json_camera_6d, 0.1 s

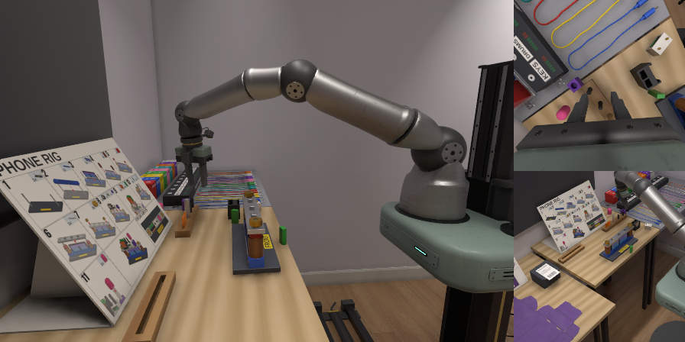R -194 37 933, 7 95 30, 91 7 -42, 42. Base. Camera 1129, -1 -98 -20
{"arm": {"position": [-0.194, 0.037, 0.933], "rotation": [0.416, -0.305, 0.856, 0.907, 0.067, -0.417], "gripper": 0.042}, "base": [0.000, 0.000, 0.000]}

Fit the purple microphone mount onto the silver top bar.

{"arm": {"position": [-0.227, 0.054, 0.965], "rotation": [0.148, -0.339, 0.929, 0.989, 0.024, -0.149], "gripper": 0.042}, "base": [0.000, 0.000, 0.000]}
